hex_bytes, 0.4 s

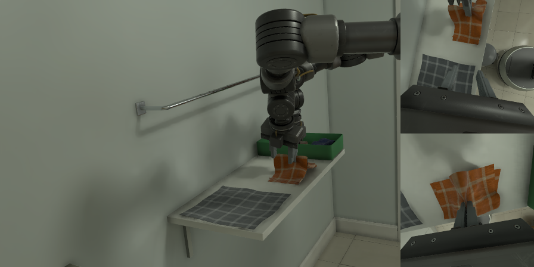R 272 458 1395, 0 100 1, 58 0 82, 3. L 201 383 1198, 4 88 48, 80 26 -54, 44. Base. Camera 1339, -3 23 97, 99 12 0

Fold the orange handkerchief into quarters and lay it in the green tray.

8028047D0800800800F26800800800800800800997800800800
